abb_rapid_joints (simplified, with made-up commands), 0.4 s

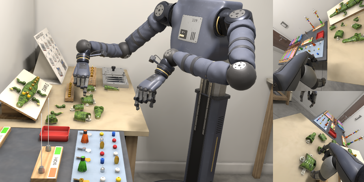R joints 18 43 -17 97 73 -73 -46, 496 -268 64, 0 1 -100, 48 88 0, 41, tips 15 8 124, 15 85 125, 7 44 74, -10 40 66, -22 39 60. L joints 57 41 -87 130 21 -90 88, 420 99 104, 0 0 -100, -100 0 0, 34, tips 15 -13 124, 15 -80 125, 6 -43 74, -10 -41 66, -21 -39 60. Torso joints 795. Base. Camera 1177 1020 527, -58 -76 -29, -81 59 9
T_ROB_R: MoveAbsJ [17.5,43.1,-17.2,96.7,72.5,-73.5,-45.6], v10, fine, tool0;
T_ROB_R: g_MoveTo 40.9;
T_ROB_R: Set_thumb [14.8,8.4,124.3];
T_ROB_R: Set_index [15.0,84.8,125.1];
T_ROB_R: Set_middle [6.5,43.8,73.8];
T_ROB_R: Set_ring [-9.9,40.1,65.9];
T_ROB_R: Set_little [-21.5,38.9,59.5];
T_ROB_L: MoveAbsJ [56.7,40.7,-87.4,130.3,21.4,-90.1,87.9], v10, fine, tool0;
T_ROB_L: g_MoveTo 34.0;
T_ROB_L: Set_thumb [15.3,-12.7,124.2];
T_ROB_L: Set_index [15.1,-80.2,125.5];
T_ROB_L: Set_middle [6.3,-43.2,73.9];
T_ROB_L: Set_ring [-9.8,-40.6,66.2];
T_ROB_L: Set_little [-21.1,-39.0,59.5];
Set_torso [794.7];
Set_base [0.0,0.0,0.0];

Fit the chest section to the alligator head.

T_ROB_R: MoveAbsJ [17.0,42.8,-17.3,95.8,72.4,-72.6,-46.6], v30, fine, tool0;
T_ROB_R: g_MoveTo 40.8;
T_ROB_R: Set_thumb [14.6,8.3,124.3];
T_ROB_R: Set_index [15.0,85.0,125.1];
T_ROB_R: Set_middle [6.5,43.8,73.9];
T_ROB_R: Set_ring [-10.0,40.1,65.9];
T_ROB_R: Set_little [-21.3,38.9,59.6];
T_ROB_L: MoveAbsJ [56.8,40.5,-87.4,130.1,21.5,-90.2,87.8], v10, fine, tool0;
T_ROB_L: Set_thumb [15.0,-12.5,124.1];
T_ROB_L: Set_index [14.7,-80.4,125.4];
T_ROB_L: Set_middle [6.3,-43.7,73.4];
T_ROB_L: Set_ring [-9.9,-40.6,65.7];
T_ROB_L: Set_little [-21.5,-38.7,59.0];
